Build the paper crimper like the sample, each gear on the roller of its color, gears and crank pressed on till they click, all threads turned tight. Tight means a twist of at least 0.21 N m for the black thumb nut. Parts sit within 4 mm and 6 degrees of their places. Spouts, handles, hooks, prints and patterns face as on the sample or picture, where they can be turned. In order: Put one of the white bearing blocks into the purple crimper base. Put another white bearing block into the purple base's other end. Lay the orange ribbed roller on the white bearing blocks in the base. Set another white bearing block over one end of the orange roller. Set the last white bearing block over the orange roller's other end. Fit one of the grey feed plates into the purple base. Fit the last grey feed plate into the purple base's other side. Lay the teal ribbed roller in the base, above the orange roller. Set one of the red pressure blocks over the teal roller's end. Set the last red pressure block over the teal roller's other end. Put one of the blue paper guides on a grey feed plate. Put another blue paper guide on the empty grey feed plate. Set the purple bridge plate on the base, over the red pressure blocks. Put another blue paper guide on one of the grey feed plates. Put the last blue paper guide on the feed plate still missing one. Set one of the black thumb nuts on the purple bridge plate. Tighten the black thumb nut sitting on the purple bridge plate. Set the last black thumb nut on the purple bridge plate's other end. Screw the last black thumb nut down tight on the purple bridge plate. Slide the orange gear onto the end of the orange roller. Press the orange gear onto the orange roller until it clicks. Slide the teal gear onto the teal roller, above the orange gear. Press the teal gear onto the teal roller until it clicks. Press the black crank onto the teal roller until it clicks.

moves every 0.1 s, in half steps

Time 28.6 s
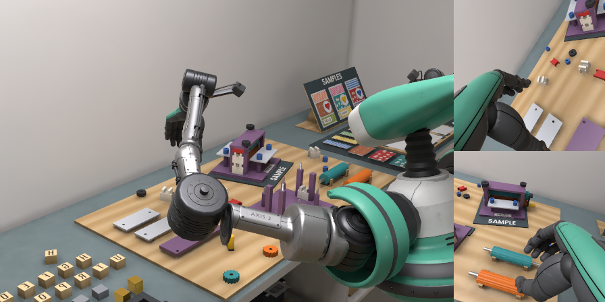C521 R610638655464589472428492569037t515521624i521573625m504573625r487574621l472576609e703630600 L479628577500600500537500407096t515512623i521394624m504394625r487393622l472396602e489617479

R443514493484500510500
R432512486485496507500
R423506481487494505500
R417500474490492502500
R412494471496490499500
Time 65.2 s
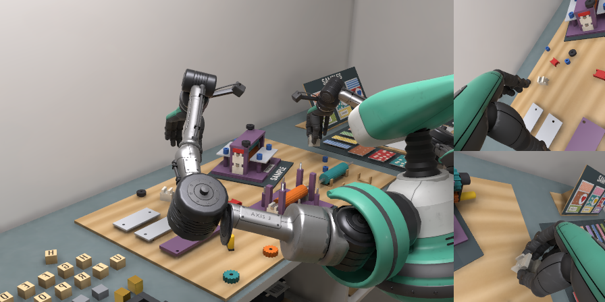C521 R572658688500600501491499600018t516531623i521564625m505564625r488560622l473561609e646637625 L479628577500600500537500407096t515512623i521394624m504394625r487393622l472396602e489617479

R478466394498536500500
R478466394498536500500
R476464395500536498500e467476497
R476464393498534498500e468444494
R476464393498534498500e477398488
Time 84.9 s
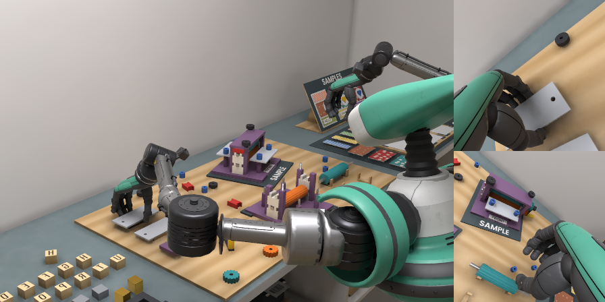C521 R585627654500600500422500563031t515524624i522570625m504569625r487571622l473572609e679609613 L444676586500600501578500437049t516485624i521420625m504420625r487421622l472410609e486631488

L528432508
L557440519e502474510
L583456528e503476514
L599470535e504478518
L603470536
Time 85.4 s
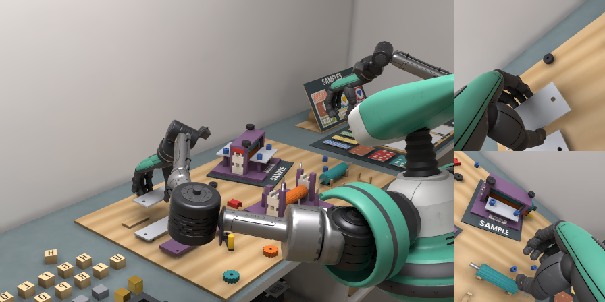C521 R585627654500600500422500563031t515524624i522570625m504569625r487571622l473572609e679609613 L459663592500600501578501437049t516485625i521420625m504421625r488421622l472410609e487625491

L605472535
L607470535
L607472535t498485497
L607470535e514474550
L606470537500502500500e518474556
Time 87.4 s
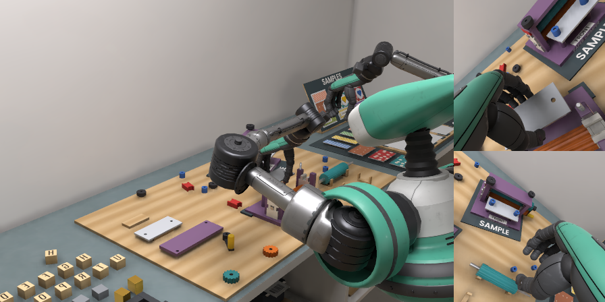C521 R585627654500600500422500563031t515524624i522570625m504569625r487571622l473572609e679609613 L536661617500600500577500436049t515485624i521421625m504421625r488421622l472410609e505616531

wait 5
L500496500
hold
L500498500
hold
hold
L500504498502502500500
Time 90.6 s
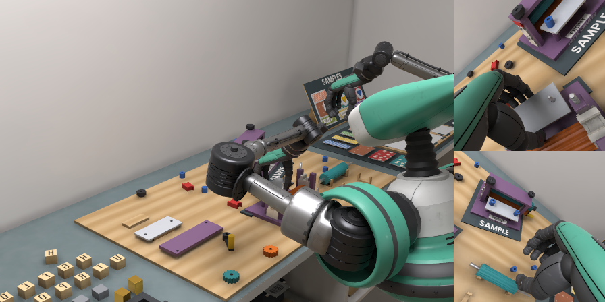C521 R585627654500600500422500563031t515524624i522570625m504569625r487571622l473572609e679609613 L536668617501600502576500435053t515487624i521419625m504419625r488420622l472410609e503620531

Lt500503500i500497500m500497500r500496500l500496498
Ll499497499
L500490498r500498500l500499500
L500476498m500501500l500501501
L497456496t500507500i500495500m500495500r500495500l500497499
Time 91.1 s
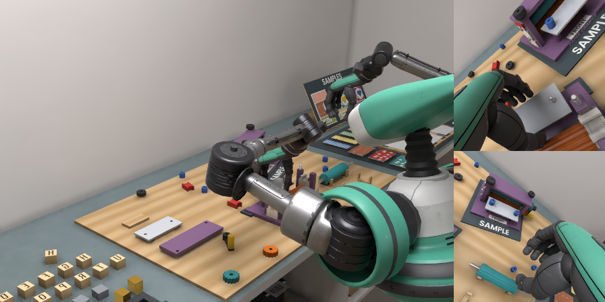C521 R585627654500600500422500563031t515524624i522570625m504569625r487571622l473572609e679609613 L536666617501600502576500435058t515490624i521417625m504417625r488416622l472408608e503620530

L493438493t500505500l500498499e500470488
L472438483l500498499e491470475
L447452470l500502501e474480454
L426472456
L412484449498498500500
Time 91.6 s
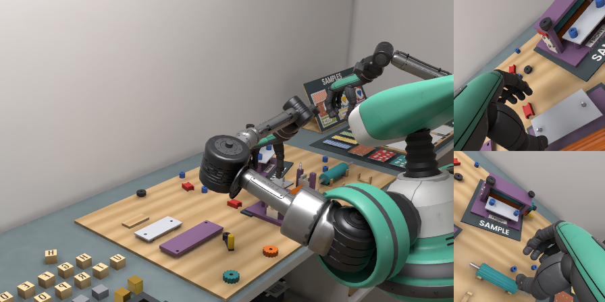C521 R585627654500600500422500563031t515524624i522570625m504569625r487571622l473572609e679609613 L527654612501600502576500435068t515495624i521412625m504412625r488412622l472408608e499615522

L407494446
L407506446
L407516446e467520419
L407522448e473518420
L409526447498498502500e480516424
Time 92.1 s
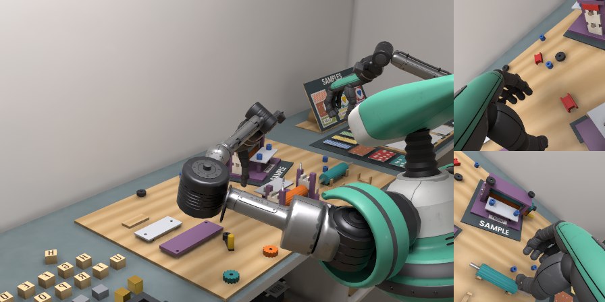C521 R585627654500600500422500563031t515524624i522570625m504569625r487571622l473572609e679609613 L503656598501600502576500436068t515495624i521412625m504412625r488412622l472409609e490619502

L409530447
L409526447
L409528445
L407526448
L407526448
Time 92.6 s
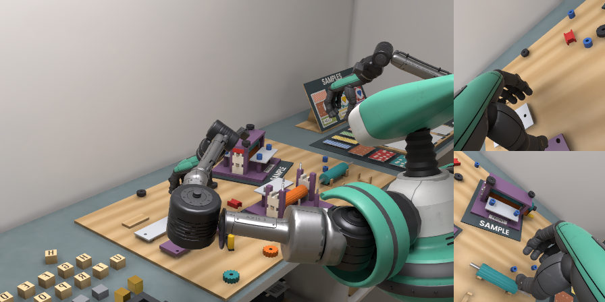C521 R585627654500600500422500563031t515524624i522570625m504569625r487571622l473572609e679609613 L479663585500600501577500436068t515495624i521412625m504412625r488412622l472409609e487626484

L414526450500498500500e502514451
L423522455e504510458
L439516464498498502500e504506469
L456510474
L474506485
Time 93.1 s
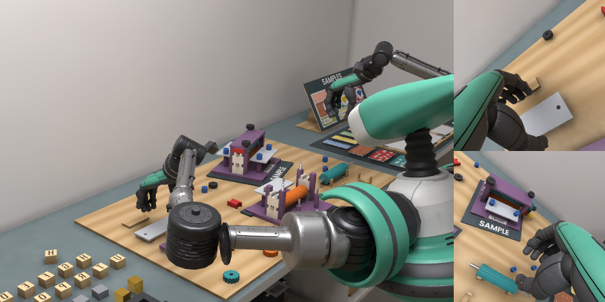C521 R585627654500600500422500563031t515524624i522570625m504569625r487571622l473572609e679609613 L461668575500600500578500437068t515495624i521412625m504412625r488412622l472409609e487628474

hold
hold
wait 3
L502500500
hold
hold
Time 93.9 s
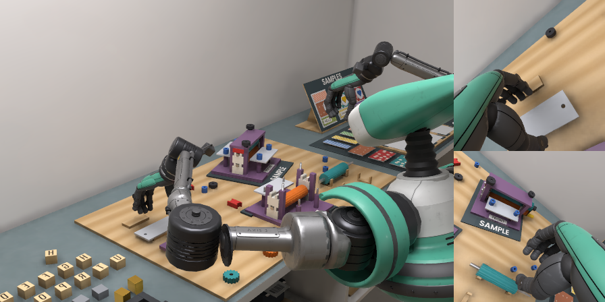C521 R585627654500600500422500563031t515524624i522570625m504569625r487571622l473572609e679609613 L460669574499600500578500437068t515495624i521412625m504412625r488412622l472409609e487629473

L500502500
L500508500
L500518502
L500532502
L500540500502500500500
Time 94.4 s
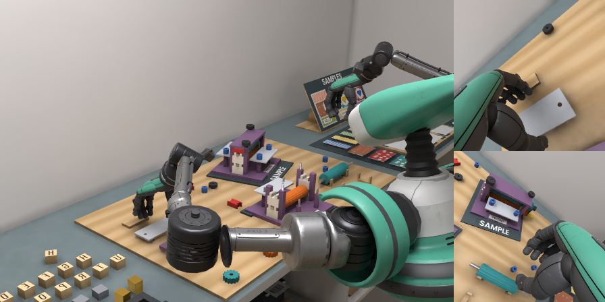C521 R585627654500600500422500563031t515524624i522570625m504569625r487571622l473572609e679609613 L460674574500600500578500437068t515495624i521412625m504412625r488412622l472409609e487630474

L500536500
L500528498t500497500i500503500m500503500r500503500l500503501
L502514500t500494500i500505500m500505500r500505500l500505501
L502508500
Lt500495500i500505500m500505500r500505500l500503500
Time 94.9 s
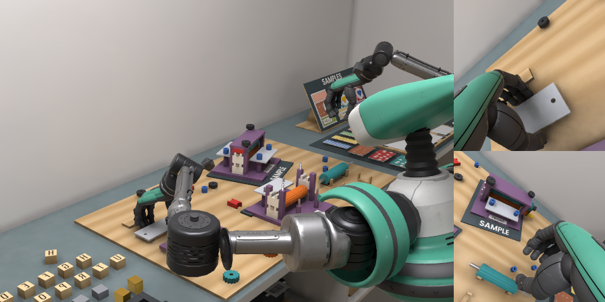C521 R585627654500600500422500563031t515524624i522570625m504569625r487571622l473572609e679609613 L460679574500600501578501437058t515490624i521416625m504416625r488416622l473414610e487631473

Lt500496500i500505500m500505500r500505500l500503499
Lt500496500i500505500m500505500r500505500l500503499
Lt500496500i500505500m500505500r500505500l500504500
Lt500501500i500501500m499500500r500505500l500505500
Lt500495500i500502500m499500500l500506500
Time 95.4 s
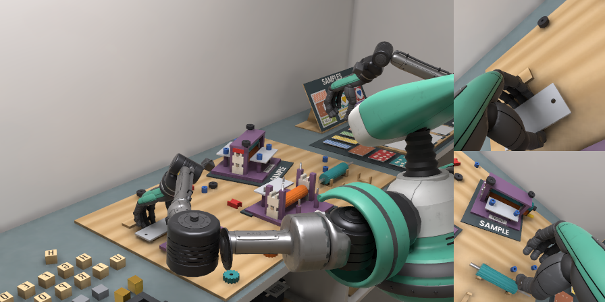C521 R585627654500600500422500563031t515524624i522570625m504569625r487571622l473572609e679609613 L460679574500600501578501437052t515489624i521421625m504421625r488423622l473421609e487631473

Lt500488499i499504500m500501500r500501500
Lt501484498i499507499m500503499r500502499
L500496500r500503499
L500484500t500485498i500510499m500505499l500502500
L502468500
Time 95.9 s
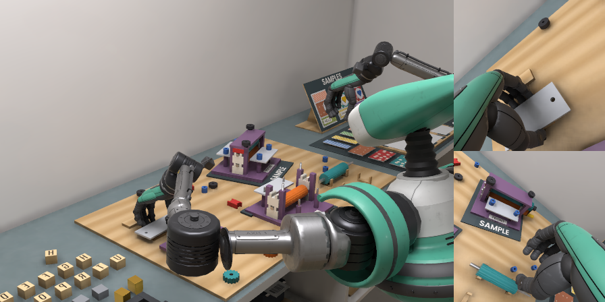C521 R585627654500600500422500563031t515524624i522570625m504569625r487571622l473572609e679609613 L460677574500600501578501437049t516486624i521421625m504422625r487423621l472425609e487631473

L511448502
L524436505
L550438512e499474516
L576452521
L593462526
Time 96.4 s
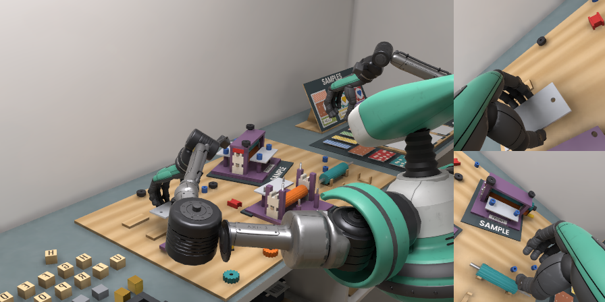C521 R585627654500600500422500563031t515524624i522570625m504569625r487571622l473572609e679609613 L471664577499600501578501437049t516486624i521422626m504422625r487423621l472425609e487627475

L599466526
L601466526
L601466526498500498500t498485498
L601466526e504470556
L601466526e509464562
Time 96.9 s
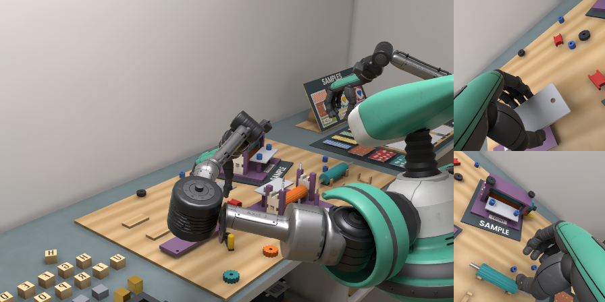C521 R585627654500600500422500563031t515524624i522570625m504569625r487571622l473572609e679609613 L497655584500600500578500437049t515486624i521422626m504422625r487423621l472425609e487622487

L601466526
L602464528
L602466528
L602466528e527464572
L601470526e534464575
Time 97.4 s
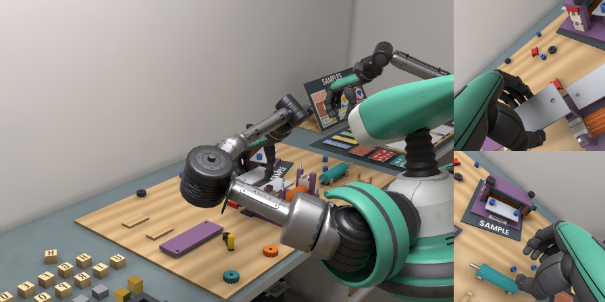C521 R585627654500600500422500563031t515524624i522570625m504569625r487571622l473572609e679609613 L523647591500600500578500437049t515486624i521422626m504422625r487423621l472425609e492613505

L603472526e540464575
L604482528e544470577
L604486529e550468571
L601496526e558458562
L593504524e558464555
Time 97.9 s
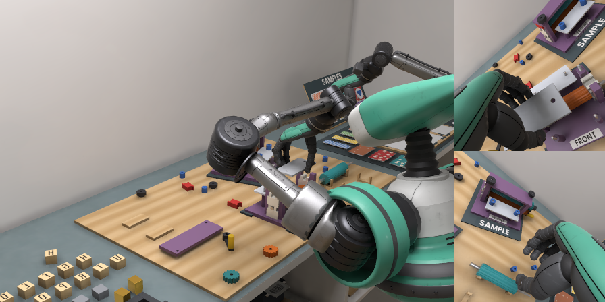C521 R585627654500600500422500563031t515524624i522570625m504569625r487571622l473572609e679609613 L550644597500600500578500437049t515486624i521422626m504422625r487423621l472425609e504604523

L569524518e542486544
L545550511e521510534
L521564504e504522522
L506566501e497524513
L500556500
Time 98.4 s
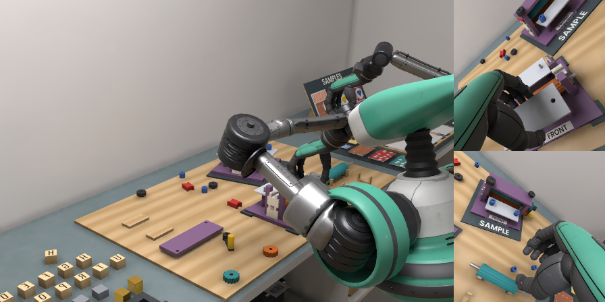C521 R585627654500600500422500563031t515524624i522570625m504569625r487571622l473572609e679609613 L558657600500600500578500437049t515486624i521422626m504422625r487423621l472425609e510605531

L500538500
L500520498
L500506498
hold
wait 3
L500500500502502500500
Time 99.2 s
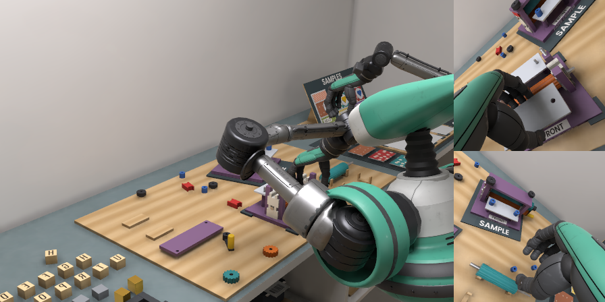C521 R585627654500600500422500563031t515524624i522570625m504569625r487571622l473572609e679609613 L558661600500600500578500437049t515486624i521422626m504422625r487423621l472425609e509607532

L500504500504506499500
L500508500504506499500
L500510500502504500500t501485498
L500512500
L500512500
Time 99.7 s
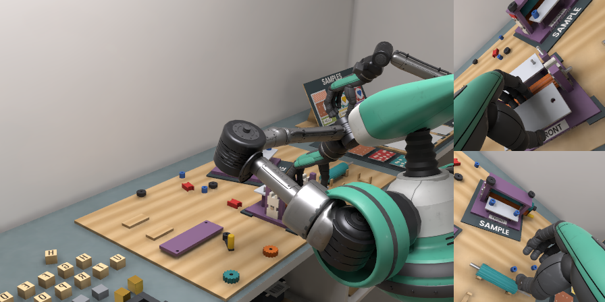C521 R585627654500600500422500563031t515524624i522570625m504569625r487571622l473572609e679609613 L558663600501600502576501434049t515486624i521422626m504422625r487423621l472425609e508609531

L500512500
L500510500
L500510500
L500510500
L500512500
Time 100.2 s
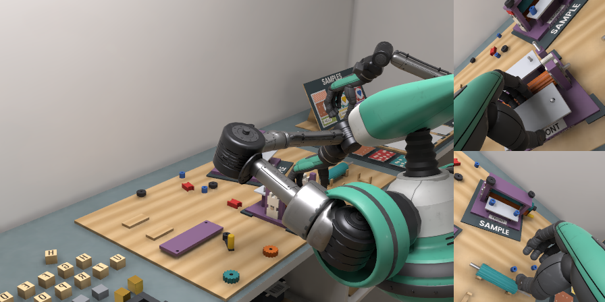C521 R585627654500600500422500563031t515524624i522570625m504569625r487571622l473572609e679609613 L558666600501600502576501435049t515486624i521422626m504422625r487423621l472425609e508610532

L502512500
L502508500
L500504500
hold
hold
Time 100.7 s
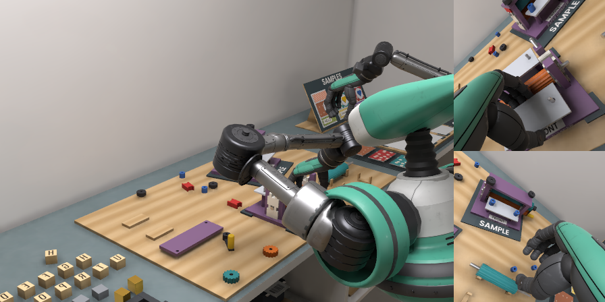C521 R585627654500600500422500563031t515524624i522570625m504569625r487571622l473572609e679609613 L558668600501600502576501435049t515486624i521422626m504422625r487423621l472425609e508611532

hold
L502500500t500492499i500504499m500502500r500501500
L502502500t500499500i500501500m500501500r500501500
Lt500501500i500499500m500499500r500499500l500499500
Lt500501500i500498500m500498500r500498500l500498500
Lt500502500i500498500m500497500r500497500l500497500
Lt500502500i500497500m500496500r500497500l500496500
Lt500504500i500496500m500495500r500496500l500496500
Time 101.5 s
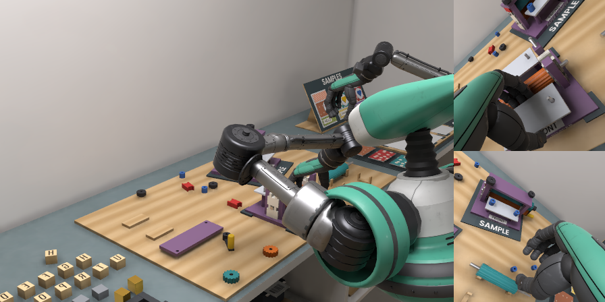C521 R585627654500600500422500563031t515524624i522570625m504569625r487571622l473572609e679609613 L558668600501600502576501435055t515489624i521419626m504420625r487420622l472422609e508611532

Lt500503500i500497500m500495500
R500506500t500494500i499506500m500506500r500505500l500507500 L498492498m500494500
R501522504t500492500i499508500m500509500r500508500l500509500 L498480500
R502546508i500507500 L496460499m500496500e500480488
R502572512 L493440497500502500500t500499500m500501500r500499500l500497500e498472482
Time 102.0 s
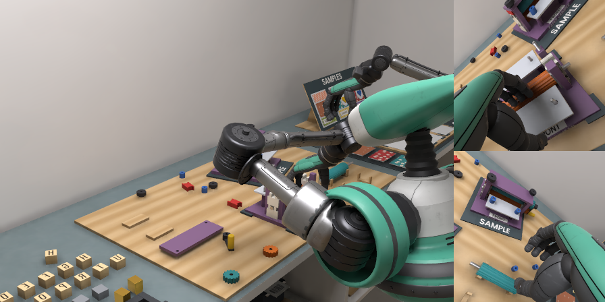C521 R585631655500600500422500563045t515517624i521577625m504577625r487578622l473580609e680611613 L558664600501600502576501434062t515492624i521416626m503414625r487417621l472420609e508609531

R504592511 L477430497500508500500l500494500e483476465
R505604515 L450434494500518500500t500498500e464490446
R503608516500500498500 L424444489500524500500e450498425
R503602514 L410450488500528500500
R502582512 L405454487500530500500
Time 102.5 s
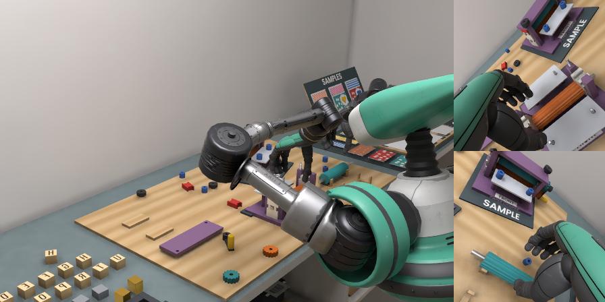C521 R586657659501600500422501563047t515516624i521578625m504578625r487579622l473580609e683619614 L544649598501600502564501424060t515491624i521416626m504415625r487416621l472414609e499607517

R504560509 L405456487498532500500
R501534506 L405454487498532500500
L403454487500530502500
L403456487500530502500e481516439
Re500494498 L403454487500530502500e487512448
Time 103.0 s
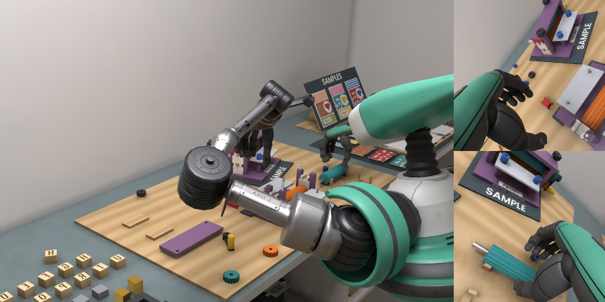C521 R586666661501600500422501563047t515516624i521578625m504578625r487579622l473580609e684622614 L519638595501600501541501409060t515490624i521416626m504415625r487416621l472414609e491612499

L410456488500530500500e492508463
R500498500 L418460488500526500500
R502500500498500500500 L433468491500522502500
L452478494498516502500
R500500500 L473486497498510500500
